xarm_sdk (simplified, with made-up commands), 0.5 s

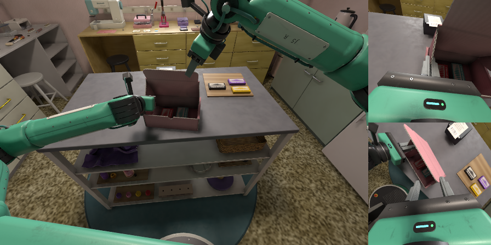R 583 33 1081, 35 36 -87, 91 -36 21, 52. L 622 220 915, 89 1 -45, 1 -100 0, 2. Base. Head 7 46. Camera 115 4 1302, 70 9 -71, 12 -99 0
right.set_servo_cartesian([582.8, 32.8, 1080.9, 166.2, -26.7, 74.5])
right.set_gripper_position(401)
left.set_servo_cartesian([622.1, 220.4, 915.4, 179.8, -63.5, 0.9])
left.set_gripper_position(17)
base.move(0.0, 0.0, 0.0)
head.move(7.0, 45.8)

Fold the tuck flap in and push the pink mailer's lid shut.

right.set_servo_cartesian([629.8, 51.1, 1096.7, 169.0, -19.6, 92.6])
left.set_servo_cartesian([622.1, 220.1, 915.2, 179.8, -63.7, 0.9])
left.set_gripper_position(2)
base.move(-0.1, -0.1, 0.0)
